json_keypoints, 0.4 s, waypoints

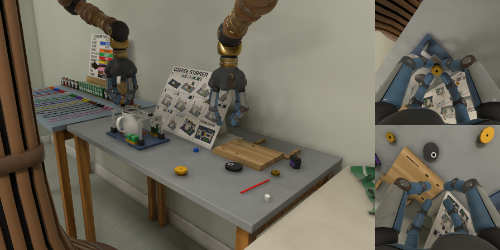R 514 -367 146, 0 0 -100, 0 100 0, 48, tips 0 -34 179, 33 0 179, 0 33 179, -33 0 179. L 402 110 146, 0 0 -100, 1 100 0, 33, tips 0 26 178, 26 0 178, 0 -26 178, -26 0 178. Base. Camera -281 -1000 452, 66 68 -31, 72 -69 1
{"right": {"points": [514.0, -366.8, 266.4, 514.1, -400.8, 146.4, 514.2, -333.1, 146.3], "thumb": [0.0, -33.9, 179.0], "index": [33.2, 0.1, 178.8], "middle": [0.1, 33.5, 178.9], "ring": [-33.4, 0.1, 178.8]}, "left": {"points": [402.5, 109.7, 266.3, 402.7, 136.4, 146.4, 401.9, 83.8, 146.2], "thumb": [0.0, 25.8, 178.3], "index": [25.6, -0.5, 178.3], "middle": [-0.3, -26.4, 178.4], "ring": [-26.0, -0.2, 178.5]}, "base": [0.0, 0.0, 0.000]}

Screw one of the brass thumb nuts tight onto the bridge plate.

{"right": {"points": [514.0, -366.9, 266.0, 514.1, -401.2, 146.0, 514.1, -333.1, 145.9], "thumb": [0.0, -33.7, 179.0], "index": [34.2, 0.0, 178.6], "middle": [0.1, 33.3, 179.0], "ring": [-33.3, 0.1, 179.1]}, "left": {"points": [402.7, 108.6, 266.1, 382.8, 126.8, 146.2, 422.2, 92.0, 145.9], "thumb": [0.0, 25.9, 178.3], "index": [26.1, -0.5, 178.4], "middle": [-0.3, -26.3, 178.4], "ring": [-26.1, -0.2, 178.5]}, "base": [0.2, 0.0, 0.000]}
